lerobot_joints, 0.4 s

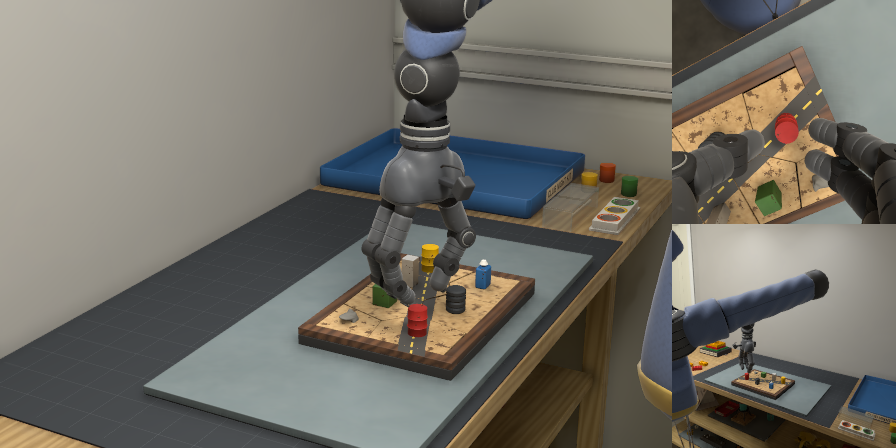R joints 107 9 -105 122 -70 8 120, 528 114 110, 0 2 -100, 13 99 2, 37, tips 0 -29 176, 15 31 178, -15 30 178. Torso joints 660. Camera -421 1004 661, 73 -58 -34, -63 -78 -1
{"j1.pos": 107.3, "j2.pos": 9.4, "j3.pos": -104.6, "j4.pos": 122.0, "j5.pos": -70.3, "j6.pos": 7.9, "j7.pos": 119.6, "grip.pos": 24, "thumb_x.pos": 0.0, "thumb_y.pos": -28.8, "thumb_z.pos": 176.2, "index_x.pos": 15.2, "index_y.pos": 30.7, "index_z.pos": 177.9, "middle_x.pos": -15.2, "middle_y.pos": 30.1, "middle_z.pos": 178.0, "t1.pos": 660.1}

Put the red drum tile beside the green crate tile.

{"j1.pos": 114.9, "j2.pos": 10.0, "j3.pos": -103.4, "j4.pos": 122.4, "j5.pos": -68.5, "j6.pos": 15.7, "j7.pos": 120.3, "grip.pos": 32, "thumb_x.pos": 0.0, "thumb_y.pos": -36.1, "thumb_z.pos": 176.6, "index_x.pos": 15.2, "index_y.pos": 35.6, "index_z.pos": 178.0, "middle_x.pos": -15.2, "middle_y.pos": 34.9, "middle_z.pos": 178.4, "t1.pos": 660.4}
